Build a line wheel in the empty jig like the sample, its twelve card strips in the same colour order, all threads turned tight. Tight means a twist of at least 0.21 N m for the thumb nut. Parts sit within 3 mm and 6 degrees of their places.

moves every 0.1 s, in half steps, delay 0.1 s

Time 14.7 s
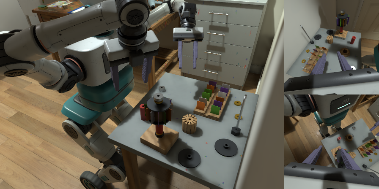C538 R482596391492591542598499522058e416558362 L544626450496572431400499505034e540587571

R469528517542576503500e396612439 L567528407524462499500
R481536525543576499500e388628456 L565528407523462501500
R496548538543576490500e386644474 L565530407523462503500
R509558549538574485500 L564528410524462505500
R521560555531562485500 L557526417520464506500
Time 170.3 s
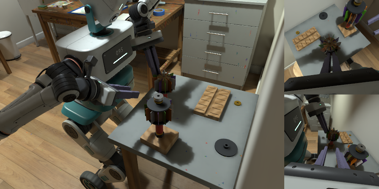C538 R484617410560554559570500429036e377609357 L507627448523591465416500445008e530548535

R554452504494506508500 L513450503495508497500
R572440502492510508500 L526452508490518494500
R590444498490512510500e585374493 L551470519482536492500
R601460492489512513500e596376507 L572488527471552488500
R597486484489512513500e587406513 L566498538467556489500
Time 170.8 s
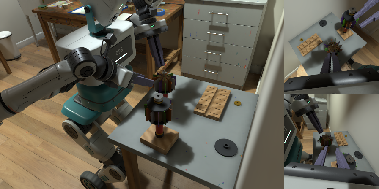C538 R503604409559564550565500424036e398579353 L515616451518585451407499464008e537563556

R583514477490510510500e574440512 L544502548470554492500
R571528470492510508500 L530502551470552496500
R572542465492512510500 L523506558471552498500
R576556462490512512500 L515508568471550500500
R579566458490512512500 L507506566474546502500
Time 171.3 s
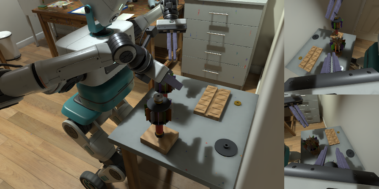C538 R525610402555574538557501418036e418567356 L526617465489566426401499513008e526601588

R584574452490512512500e588488517 L504504552480536502500
R587580448489512515500 L502504536486526503500
R589580449489514515500
R589580449491514514500
R589578449491514514500 L500500500
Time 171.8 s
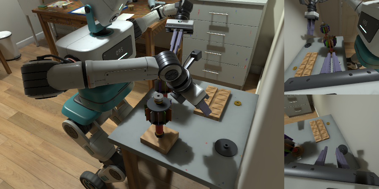C538 R548631389547585526547501412036e446568362 L526618475469554422407500537008e519607593

R580576453491512514500
R564566465492510510500
R543556474495508507500
R521548485497504503500
R507536494
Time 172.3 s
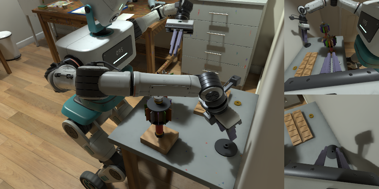C538 R566649379538591517539501408036e465579369 L526618475469555422407500536008e519607593

R502518498
hold
hold
hold
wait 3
R498512498e503496503
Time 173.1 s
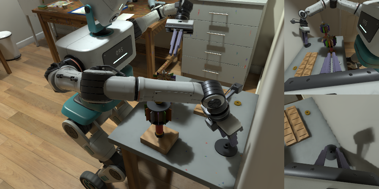C538 R566652379539591516539500408036e465580369 L526618475469555422407500536008e519607593

R497526497500502502500e502504502
R499532496
R500528498
R500516500
R500506500
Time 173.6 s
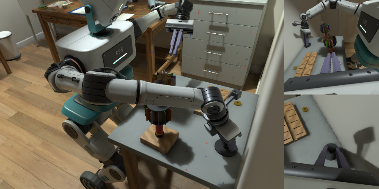C538 R566659378538591516539500408036e466582369 L526618475469555422407500536008e519607593

hold
R500500500500500500464
hold
hold
hold
hold
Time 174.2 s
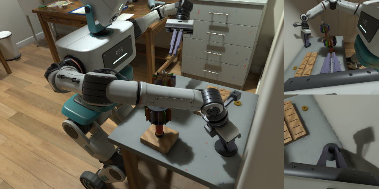C538 R566659378538591516539500408017e466582369 L526618475469555422407500536008e519607593

hold
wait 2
R500482500
R498460502
R489438515
R476426530
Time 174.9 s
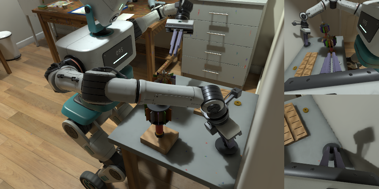C538 R565653379539591516539500408017e464578369 L526618475469555422407500536008e519607593

R458422548
R443424566e448428506
R437424576
R438424578
R437424576
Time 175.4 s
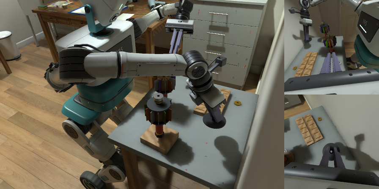C538 R552632395539591516538499408017e451560371 L526617475469555422407500537008e519607593

R437424576
R438424578e452450525
R438426578e453452529
R436430578e454458531
R434438580e456462530
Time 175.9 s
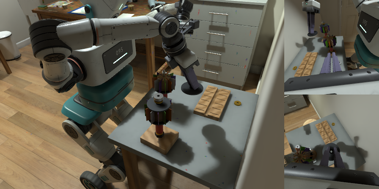C538 R535612416539591516538500408017e438546378 L526618475469555422407500537008e519607593

R431458585
R431482585e470482513
R442504570e482494504
R460516548e493500497
R478526528e506508488
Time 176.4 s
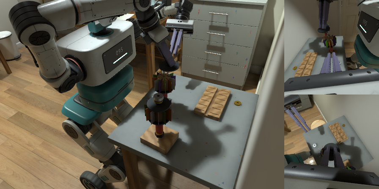C538 R518605437539591516538500408017e431542382 L526618475469555422407500537008e519607593

R490530510e510510488
R498520502e506506492
hold
hold
hold
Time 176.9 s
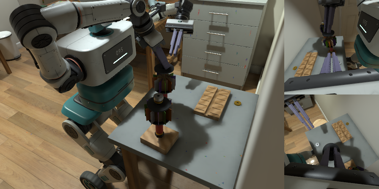C538 R516610439538591516539500408017e432543381 L526618475469555422407500536008e519607593

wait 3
R498504500501500496500
R498508500503500493500
R498510498503500493500
R498510500503500493500
R498512500
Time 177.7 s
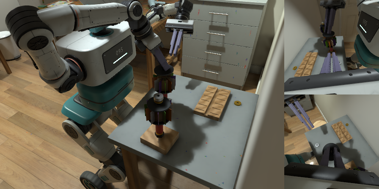C538 R515612439543588518539500408017e429543379 L526618475469555422407500536008e519607593

R498512498
R500514498
R500516498
hold
hold
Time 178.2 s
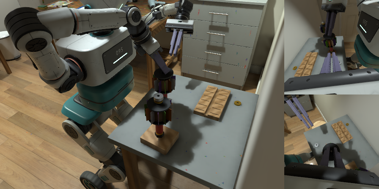C538 R515615439544588518539500408017e430544378 L526618475469555422407500536008e519607593

hold
R502506502497500507500
R505514503496500511500
R505518503
R500516500498500502500
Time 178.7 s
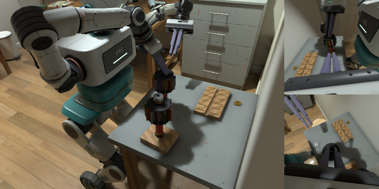C538 R516618440539591517539500408017e433544380 L527618475469555422407500536008e519607593

hold
R500502500
hold
hold
hold
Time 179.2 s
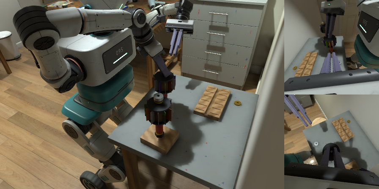C538 R516619439539591516539500408017e434544380 L526618475469555422407500536008e519607593

R500500500500500500519
hold
hold
hold
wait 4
R500482500 L512506491502494500538
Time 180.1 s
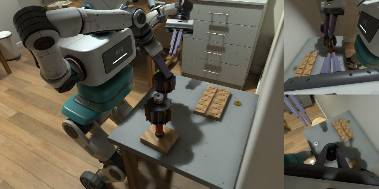C538 R516619439539591516539500408036e434544380 L526618475469555422407500536008e519607593

R497464497502498498500 L531512481505486497500
R482460482504494491500 L551522470512474497500
R463470463509488484500 L569528460516464496500
R447490446513482477500 L581532451518458496500
R439510438514478472500e377598407 L589534449518456498500
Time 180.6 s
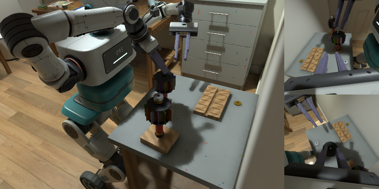C538 R510611434546586523545500411036e419552367 L539623468488563423401500515046e527602587

R435518437516476472500e369626419 L587536450518454500500
R435518441519478473500 L584534454518454500500
R438518442519480475500 L586534454519456502500
R438518442519480477500 L593538450519452504500e557452409
R443514445518480480500 L597542449522448505500e554444394
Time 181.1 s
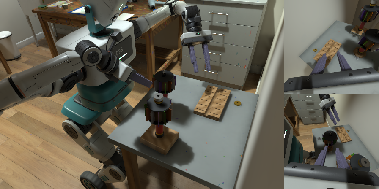C538 R493616418559566547562500422036e385595353 L563633454516576436403499474046e543591568

R456512459513484485500 L599540447522446507500
R472508474508490490500 L599542449521446510500
R487504487 L594542452517448511500
L583538457515452511500
R500500500500500502500 L564538465512462510500
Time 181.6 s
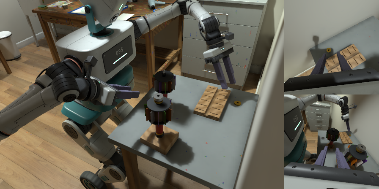C538 R484618410561554558570499428036e375612358 L588644440532588464426500432046e553583535

L542538476508474506500
L522536489503486503500
L510532498
hold
L500504500
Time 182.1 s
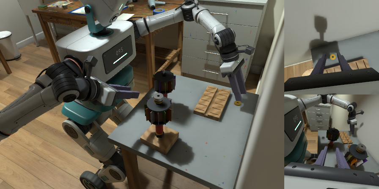C538 R484618410560554558570499428036e376612358 L596653436533591474438500421046e554586525

L500500500
hold
hold
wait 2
L499514496
L499528494500498500500
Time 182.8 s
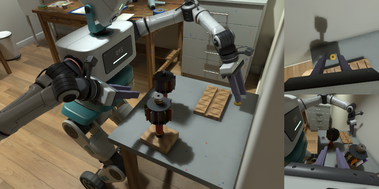C538 R484618410560554558570499428036e376612358 L596654435533591474438500421046e554586525

L497534497e502506491
L498530498
L500518498
hold
hold
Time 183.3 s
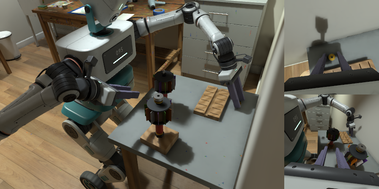C538 R484618410560554558570499428036e376611358 L596660435534591474439500421046e555588524

L500500500500500500460
L500500500500500500460
L500500500500500500460
L500500500500500500462
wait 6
L500482500
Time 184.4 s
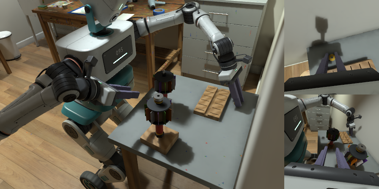C538 R484618410560554558570499428036e376611358 L596661435534591474439500421026e555588524

L496462501
L482442500500502500500
L461432501500504500500
L431434501500506500500
L406440503502508500500
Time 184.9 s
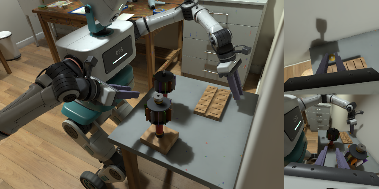C538 R484618410560554558570499428036e376611358 L590647435533590473437500422026e553581527

L396442501502510502500e483456514
L394442501500510502500e480456511
L394444501500510502500e481460506
L394444501500510502500e482462500
L393442499500510502500e479460497
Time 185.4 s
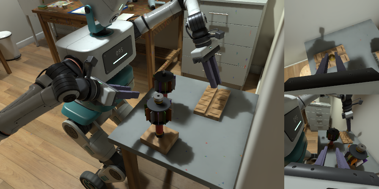C538 R484618410560554558570499428036e376611358 L562631435531590470431500428026e548570530

L393442499500510502500e475458491
L391442500500510502500
L392442502500510502500
L396444501500510502500
L402448500500510500500
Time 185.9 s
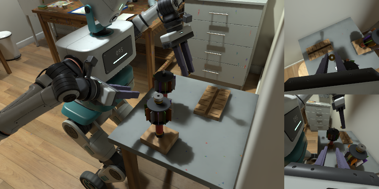C538 R484618410560554558570499428036e376611358 L532615436528590468424500435026e540558527

L416462500502508500500
L434478500500506502500
L463502498500504502500
L485522499
L496520499
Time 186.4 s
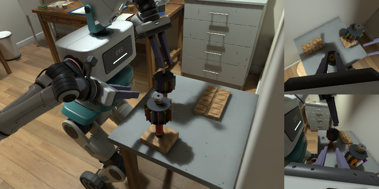C538 R484618410560554558570499428036e376612358 L515610436526591467421501439026e536553523

hold
hold
hold
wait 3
L502502502495500495500
L505504503488500492500e495494524
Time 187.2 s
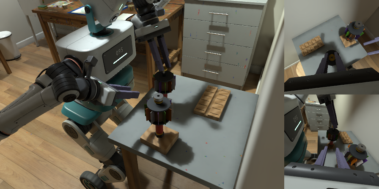C538 R484618410560554558570499428036e376612358 L515612436526590466421501439026e536553523

L503506503486500491500
L500510502488500490500
L498512502
L497512503
L498512502
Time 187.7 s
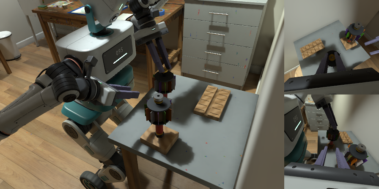C538 R484618410560554558570499428036e376612358 L515614437533585458421500439026e536553527

L500512500
L502510498510500508500
L502508498520500516500
hold
L500502500505502503500
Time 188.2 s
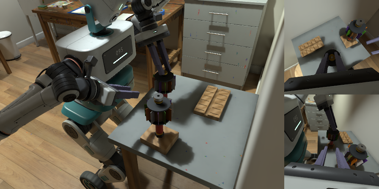C538 R484618410560554558570499428036e376612358 L515617437526590466421500439026e537554523

hold
L500500500500500500500
L500500500500500500520
hold
L502500500
hold
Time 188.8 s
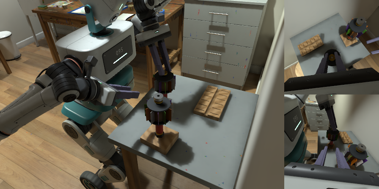C538 R484618410560554558570499428036e376612358 L515617437526591466420500440026e537554523

L500500500500498500500
L500500500
hold
hold
L500482500
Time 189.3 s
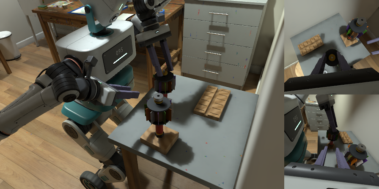C538 R484618410560554558570499428036e376612358 L515617437526591467421500439046e537554523

L499464504500508500500
L497466525500534500500
L494480548500564500500
L494494565500580500500
L493502569500588500500e535582593
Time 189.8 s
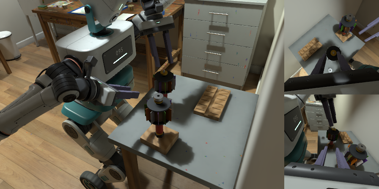C538 R484618410560554558570499428036e376612358 L514610446511590459403500476046e544564538

L492520572500590500500e525586585
L491542570500584500500
L492576557502568500500
L495606542502552500500
L495616534502542500500
